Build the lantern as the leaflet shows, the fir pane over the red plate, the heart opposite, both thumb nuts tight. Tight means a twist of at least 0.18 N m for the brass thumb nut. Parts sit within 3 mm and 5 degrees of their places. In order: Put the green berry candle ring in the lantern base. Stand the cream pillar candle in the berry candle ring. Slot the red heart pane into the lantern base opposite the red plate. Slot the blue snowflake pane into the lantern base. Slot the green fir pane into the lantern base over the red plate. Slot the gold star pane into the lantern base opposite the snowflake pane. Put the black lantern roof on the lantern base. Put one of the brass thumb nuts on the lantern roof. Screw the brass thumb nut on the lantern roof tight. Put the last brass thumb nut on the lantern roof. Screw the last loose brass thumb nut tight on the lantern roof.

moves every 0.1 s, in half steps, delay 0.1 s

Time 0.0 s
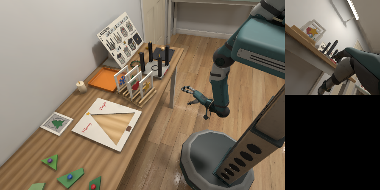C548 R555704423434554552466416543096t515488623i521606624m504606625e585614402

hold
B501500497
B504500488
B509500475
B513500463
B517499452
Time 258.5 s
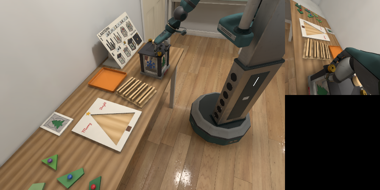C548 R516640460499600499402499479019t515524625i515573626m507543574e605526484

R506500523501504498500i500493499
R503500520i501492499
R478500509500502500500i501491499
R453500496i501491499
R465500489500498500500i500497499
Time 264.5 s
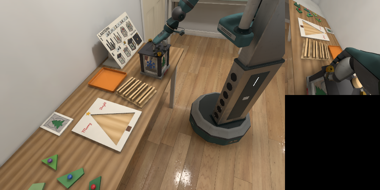C548 R514641460500600500402499479015t516526625i515569626m507543574e604528483

R501500498t499499500
R501500489501498498500
R506500480501496498500
R519500485500496500500
R529498497
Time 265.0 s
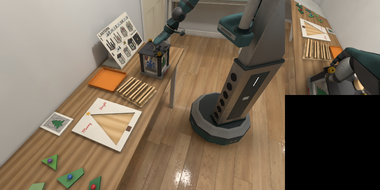C548 R516641457500600500403500477016t515525625i515569626m507543574e605527482

R517498506500500500500
R498500512500502500500
R492502516
R492500520501504498500i499496499
R497500523
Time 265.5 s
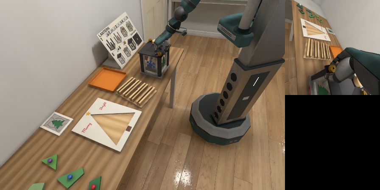C548 R516641459500600500402500478018t515525625i516572626m507543574e605526483

R500500522500504500500i499494499
R504500522500504500500
R503500520500504500500i501492499
R478500507i501492498
R454502494i501492498
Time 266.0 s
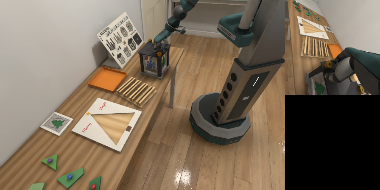C548 R515641464500600500402500481016t515525625i515568625m507543574e604527485

R465502489i500498500
R495500488500498500500i500503501
R510498485t503503499
R509498482500498500500t504504499
R503500481500496500500t506504499
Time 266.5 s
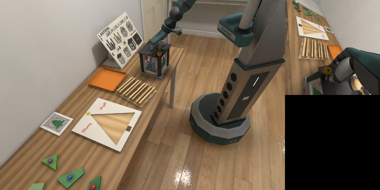C548 R512641460501600500402501479020t511521625i515568625m507543574e602529483

R501500480t506506499i500501500
R497498480499498502500t507508499
R498498483499498502500t506509499
R523500494500498500500t504510499
R548500507t501509499
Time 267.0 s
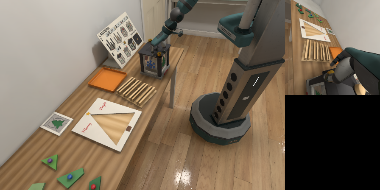C548 R513641456500600500403500477016t519526624i515569625m507543574e603528482

R536498514t498502500
R506498514500502500500t497497500
R490502515500504500500t497496501
R492500520500504500500i499497500
R498500521500504500500i499497499
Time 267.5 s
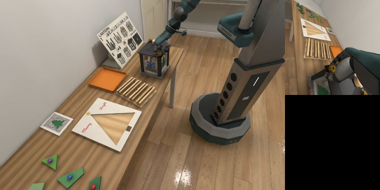C548 R516641459500600500402500478017t516525624i516572626m507543574e605527483

R501500521500504500500i499495499
R504500522501504498500i499493499
R502500521501504498500i500492499
R478500509
R454500494i501492499
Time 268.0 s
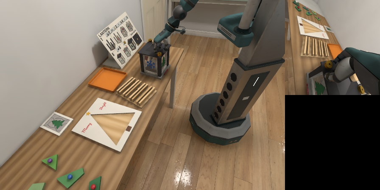C548 R514641464500600500402500481016t516525625i515568625m507543574e604527485

R466502487500498500500i501498500
R496500487i500502500
R510498485499498502500i500504500
R509500482499498502500t504504499
R503500481500496500500t505505499
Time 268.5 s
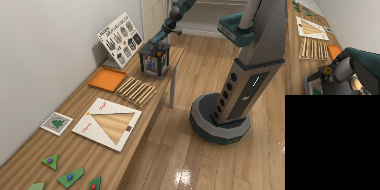C548 R512641460500600500402500479020t511521625i515568625m507543574e603529483

R500500482t506506499
R497500480500498500500t506508499
R497500480500498500500t506509499
R522498493t504510498
R547498509t502509498
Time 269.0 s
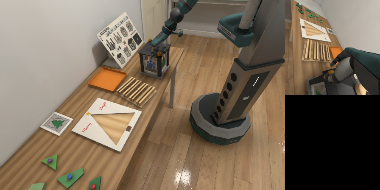C548 R513641456501600500403501477015t518526624i515569625m507543574e603529482

R537498515t499503499
R506500514500502500500t497497501
R490502515500504500500i500496500
R493500519t498496501
R498500521500504500500i499496500
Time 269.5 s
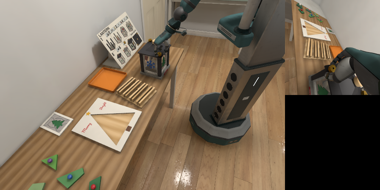C548 R516641459500600500402500478017t516526624i516572626m507543574e605526483

R500502522
R504502522501504498500i499493499
R503500520i500492499
R478500507500502500500i501492499
R454500494i501492498
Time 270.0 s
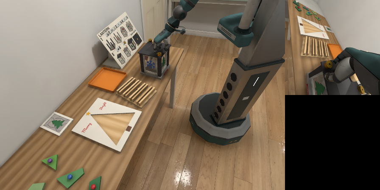C548 R515641464500600500402500481016t516525624i515568626m507543574e604527485

R465502489i500498499
R495500488500498500500i500502500
R510498485t502504500i500504501
R509500482500496500500
R503500481t505505500
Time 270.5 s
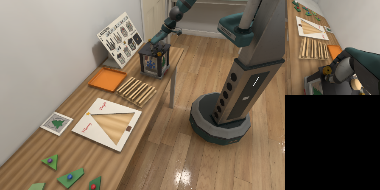C548 R512641460501600500402501479020t512521625i515568625m507543574e602529483

R501500480500498500500
R497500480499498502500t506508499
R494500481499498502500t506510499
R507500495t504511498
R520498508500500500500
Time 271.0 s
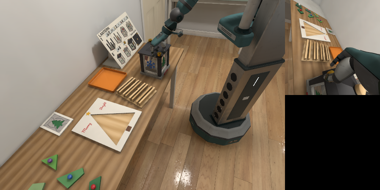C548 R512641456500600500403500477016t518524625i515568625m507543574e603529482

R518498518500502500500t500507498
R505500521500504500500t498502499
R498500512t497497501
R497500505t496496501
Rt495496501
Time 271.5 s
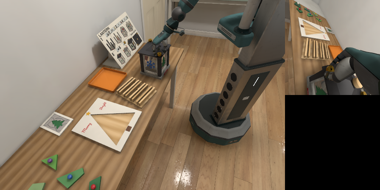C548 R514641460500600500402500479014t517527624i515568625m507543574e604528483

Rt496497500
R501500498t498498500
R504500488500498500500t500499500
R507500481500496500500t501500500
R518500487500496500500
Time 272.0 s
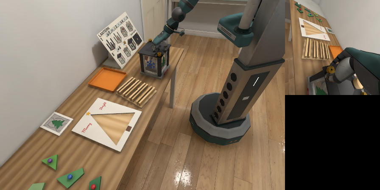C548 R515641458500600500403500478017t514524624i515568625m507543574e604528483

R529498497
R517498506500500500500
R498500512
R492502516500502500500
R493500519500504500500i499496499
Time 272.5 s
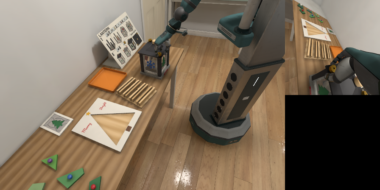C548 R517641459500600500403500477018t515524624i516572626m507543574e605527483

R498500521i499495499
R501500523500504500500
R506500523500504500500i500493499
R503500520501504498500i500492499
R478502509i501491499
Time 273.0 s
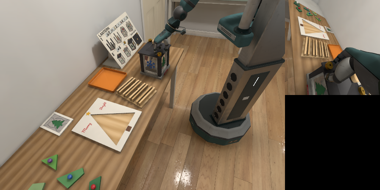C548 R516641464500600500402500480018t515524624i514572626m507543574e605526485

R453502496
R466500487500500500500i500498499
R494500486499498502500i500503500
R510498485499498502500t502503500
R509500482500498500500t504504500i500503501
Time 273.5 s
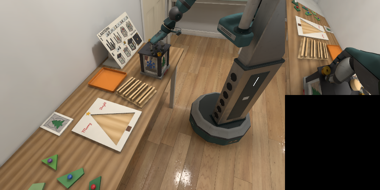C548 R511641461500600500402500480018t511522624i515567625m507543574e602529484

R505500482500496500500t505504500
R500500482t506506500
R497500480500498500500t507507499
R497500480500498500500t507509499
R522500493t505510499
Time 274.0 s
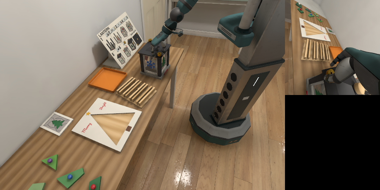C548 R512641457501600500403501477020t517521625i515568626m507543574e602530482

R548498507t502509499
R536498514t499502500
R506498514500502500500t497498500
R492502516500504500500t497496500
R492500520500504500500t497497500
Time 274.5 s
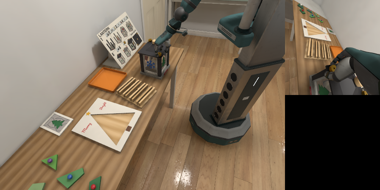C548 R517641459500600500403500478016t517527624i516571626m507543574e605527483

R498500521500504500500i499496499
R501500523500504500500t499499500
R504500522i500493498
R503500520501504498500i500492498
R478500509
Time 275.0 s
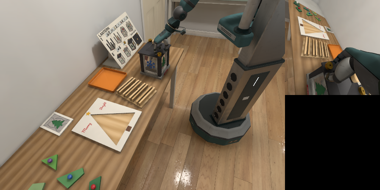C548 R516641464500600500402500481017t515525624i514571625m507543574e605526485

R454500494500500500500i501493499
R466502487i501498500
R496500487500498500500i500502501
R509498487t502503500i500503501
R508500484500496500500t504504500
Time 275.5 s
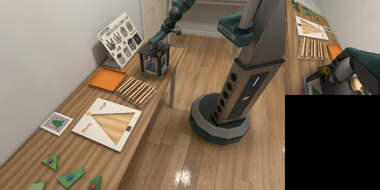C548 R511641461500600500402500480018t511522624i515567625m507543574e602529484

R503500481t505504500
R501500480499498502500t506506500
R497500480499498502500t507507499
R498500481500496500500t507509499
R522500493t505510498
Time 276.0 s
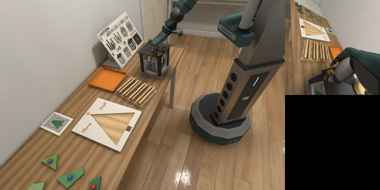C548 R512641457500600500403500477020t517521625i515568625m507543574e602530482

R548498507t502510498
R536498514500502500500t498503500
R506498514t497497501
R492502516500504500500t496496501
R492502520
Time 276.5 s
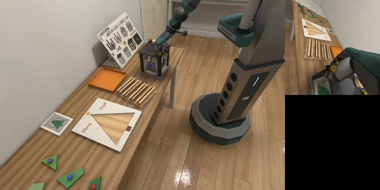C548 R517641458500600500403500477016t516527624i516571626m507543574e605527483

R497500523500504500500t499498500i499496499
R501500525501504498500
R504502527501504498500t500499500i499493499
R507500522500504500500
R495500506i500492499
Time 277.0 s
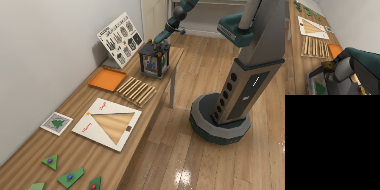C548 R516641464500600500402500481018t515525624i514572626m507543574e605526485

R480500490500500500500i501492499
R482500482500498500500
R495500479500496500500
R503498486i500502500
Ri500504500
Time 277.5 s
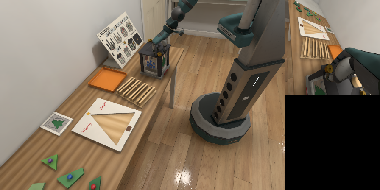C548 R514641460500600500402500479015t515525624i515566625m507543574e604528484

hold
Ri500502500
R500500500502498501500t500499500i500502500
R501500498507490504500
R502500496512480506500
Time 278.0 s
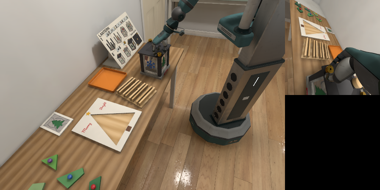C548 R514641460499600502403500476017t515524624i515569625m507543574e604528483

R504500497516476508500
R504500497518474509500
R504500497518476509500
R502500496516476508500
R502502496518476509500
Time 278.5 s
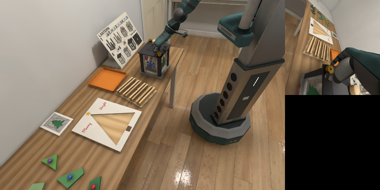C548 R514641460489598516411498454018t515524624i515570625m507543574e604527482

R504502497517476511500
R504502497517476511500
R504500497518476509500
R504502497518476509500
R504502497516478508500
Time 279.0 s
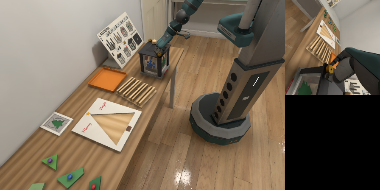C548 R514642460474593528424499435018t515524624i515570625m507543574e605527481

R503502499511488506500
R500500500504496502500
hold
Rt500505500i500497500
hold
Rt500505500
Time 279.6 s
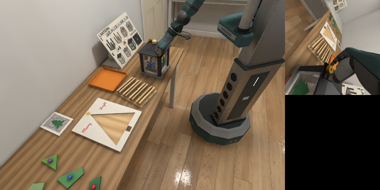C548 R514642460471591531428500430015t515526624i515569625m507543574e605527481

Rt500499500i500497500
Rt500499500i500497501
Ri500497501
Ri500496500
Ri500493500
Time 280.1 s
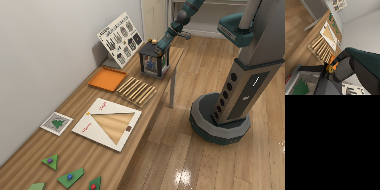C548 R514642459471591531428500430013t515526625i515565626m507543574e605527481

Rt501509498i501491497
Rt502523493i504477491m500500497
R502500501t504536485i507466482
Rt504539482i507463480m500500497
R503498499498502499500i507463480m500500497
R500498500494508495500m500500497
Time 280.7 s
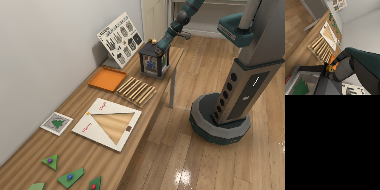C548 R514642460471591530428500431009t516529624i516562625m507543571e605527481

R499498502488516489500t504537483m500500497
R499496502486522488500m500500497
R499498502486522488500
R499498502485522490500m500500497
R498496504485522490500
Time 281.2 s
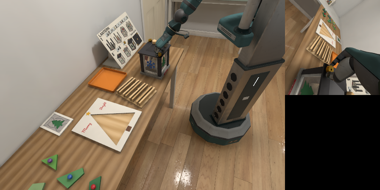C548 R514642459485596522416500445009t512529624i516562625m507544566e604528482

R499498502490514493500t508537483m500500497
R501498503
hold
R501498503500500500500t510538482m500501499
R501498503498502499500
R501498503493512496500
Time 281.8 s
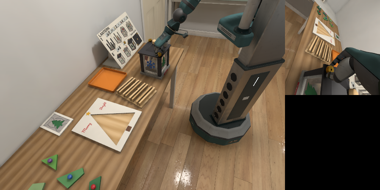C548 R514642459489598519413500451009t512529624i516562625m507544563e604528482

R500498504486520493500
R499498506484526492500
R499498506481528493500
R499498506481528493500
R499498506483526494500t512538482
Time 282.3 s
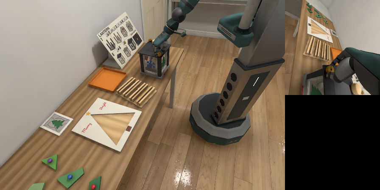C548 R514642460498600506405500469009t511529624i516562625m507545563e604528483

R500498504490516497500
hold
hold
R503498504492512498500t514538482i507464481
R502498505484522496500
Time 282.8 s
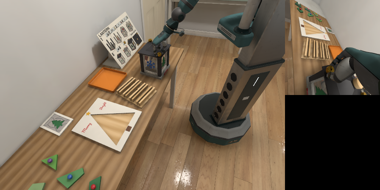C548 R514642460500600500402500479009t510529624i516562625m507545563e604528483

R502498505481526497500
R502498505480526499500
R503500506480526499500
R503500506482524500500
R503498504488516501500
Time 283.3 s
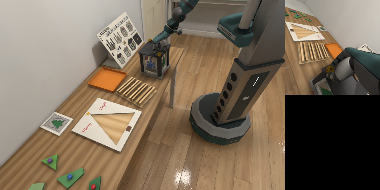C548 R514642460499599483400500502009t512530624i516562625m507545563e604528484

hold
Rt514538482i507464481
hold
R503500504498502499500
R503500504494510499500
R503500504487516500500
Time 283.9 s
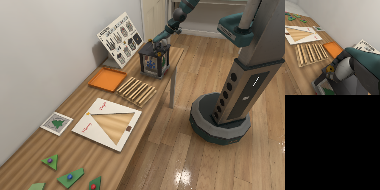C548 R514642460498598479400500508009t512530624i516562626m507545563e604527485

R503500504483520502500
R504500505485520503500t515538482i507464481
R503500504490512502500
hold
hold
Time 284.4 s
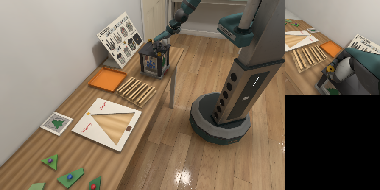C548 R514642460493595469402500521009t512530624i515562626m507545563e604527485

R502498501508490497500
R500498500515482497500t512529489i505472488
R500498500513486497500t504510497i501490497
Rt499499500i500501500
Rt498497500i499503500
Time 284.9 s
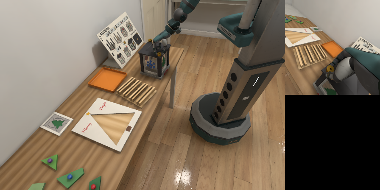C548 R514642460497597476401500512010t513529624i515563626m507545563e604527485

Rt499495500i500504500
Rt501490500i500510500m500501503
R502500501t502492500i500510499m500499504
Rt502496500i500506499m500500506
Rt502500500i500501499m499500506
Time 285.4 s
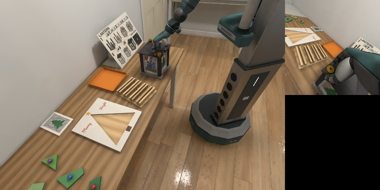C548 R514641460497597476401500512025t513519624i515574625m507544566e604527485

Ri500499500m499500506
Rm500499505
Rm500500502
Rm500500502
hold
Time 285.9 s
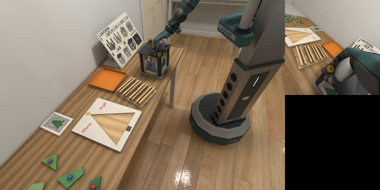C548 R514641460497597476401500512024t515520624i515574625m506544574e604527485

hold
R500478500
R502456501501498503500
R512442502503494506500
R523440503508488511500
R531444505512482515500
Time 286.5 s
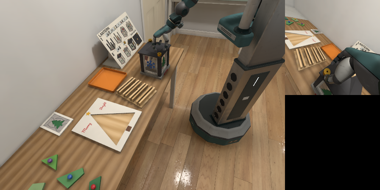C548 R516630461494597478400495507024t515520624i515574625m506544574e611521486

R537450506516478517500
R542452506518478518500
R540454505517478520500
R536458505516482517500
R529464504513484514500
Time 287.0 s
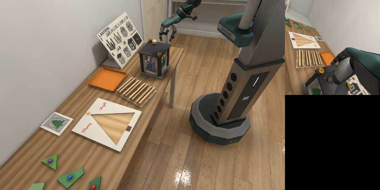C548 R526618463479597491403478486024t515520624i515574625m506544574e626511488

R521476502511490510500
R513486500506494505500
hold
hold
R500500500500500500500
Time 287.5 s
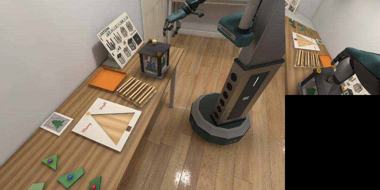C548 R529614464475597495406474480024t515520624i515574625m506544574e630509489

hold
hold
hold
hold
hold
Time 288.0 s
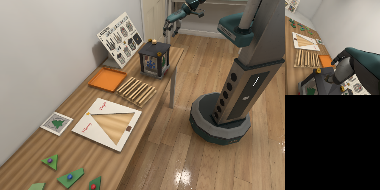C548 R529614464475597495406474480024t515520624i515574625m506544574e630509489

hold
